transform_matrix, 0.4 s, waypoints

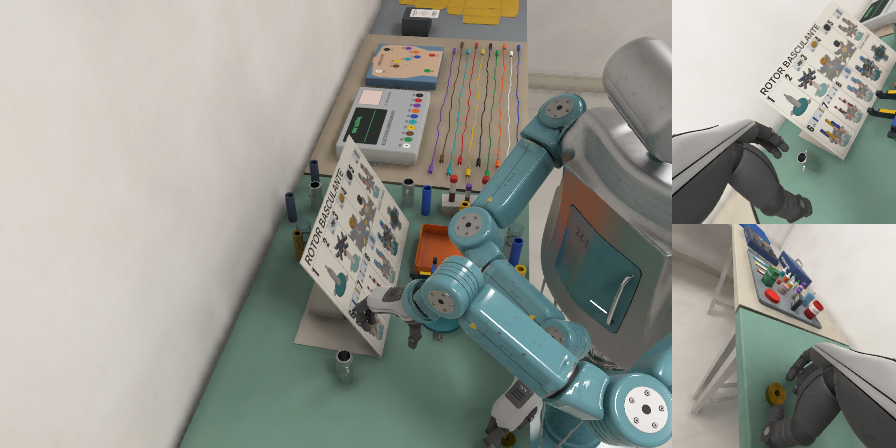R 417 178 12, 0 0 -100, 97 22 0, 25, tips 17 19 106, 17 75 108, 6 44 74. L 583 20 212, 0 0 -100, -62 78 0, 68, tips 15 -5 125, 23 -88 125, 6 -88 125. Base. Camera 825 559 1020, -21 -70 -68, -94 33 -6
right matrix: -0.222 0.975 -0.001 0.417 0.975 0.222 0.003 0.178 0.003 0.000 -1.000 0.012; gripper: 0.025; thumb: 0.017 0.019 0.106; index: 0.017 0.075 0.108; middle: 0.006 0.044 0.074
left matrix: -0.784 -0.620 0.002 0.583 -0.620 0.784 -0.002 0.020 0.000 -0.003 -1.000 0.212; gripper: 0.068; thumb: 0.015 -0.005 0.125; index: 0.023 -0.088 0.125; middle: 0.006 -0.088 0.125
base: 0.000 0.000 0.000

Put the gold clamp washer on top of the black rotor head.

right matrix: -0.223 0.975 -0.002 0.419 0.975 0.223 0.005 0.180 0.005 -0.001 -1.000 -0.008; thumb: 0.017 0.020 0.106; index: 0.017 0.073 0.108
left matrix: -0.784 -0.621 0.002 0.583 -0.621 0.784 -0.002 0.020 0.000 -0.003 -1.000 0.212; gripper: 0.070
